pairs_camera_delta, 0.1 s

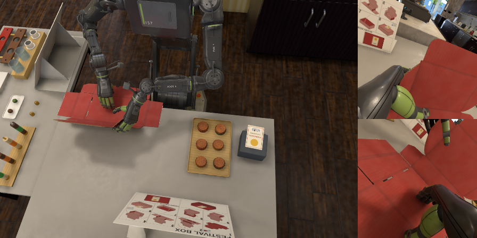R -358 -106 1417, 4 46 89, 12 88 -46, 78, tips 15 -1 124, 21 93 125, 3 91 124, -12 93 122, -28 94 107. L -293 6 1213, -81 28 51, -13 -94 31, 67, tips 15 -5 125, 21 -88 126, 4 -88 125, -12 -88 122, -28 -90 109. Base. Camera 2011, -4 -43 -90

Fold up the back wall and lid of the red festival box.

R: position x=+11 y=+9 z=+11 rotation rx=+2.5 ry=-0.1 rz=-1.2 grip=-15 thumb thumb_x=+0 thumb_y=+11 thumb_z=+1 index index_x=+0 index_y=-6 index_z=+0 middle middle_x=+1 middle_y=-1 middle_z=+1 ring ring_x=+0 ring_y=+0 ring_z=+0 little little_x=+0 little_y=+0 little_z=+0 | L: position x=+13 y=+8 z=-4 rotation rx=-0.2 ry=-0.2 rz=-1.6 grip=-1 thumb thumb_x=+0 thumb_y=-1 thumb_z=+0 index index_x=+1 index_y=+2 index_z=-1 middle middle_x=+0 middle_y=+0 middle_z=+0 ring ring_x=+0 ring_y=+0 ring_z=+0 little little_x=+0 little_y=+0 little_z=+0 | base forward=-3 left=-4 turn_left=-0.9
